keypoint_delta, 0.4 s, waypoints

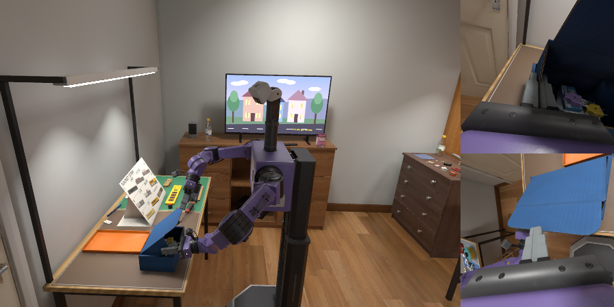R -206 651 1139, -29 82 -49, -13 47 87, 0. L -270 798 1020, -98 19 2, 1 -2 100, 6. Base. Camera 1687, 1 32 95, 100 -2 0

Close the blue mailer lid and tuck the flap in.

R500519492500497496498501503 L500500500500499516500500484 B500500500
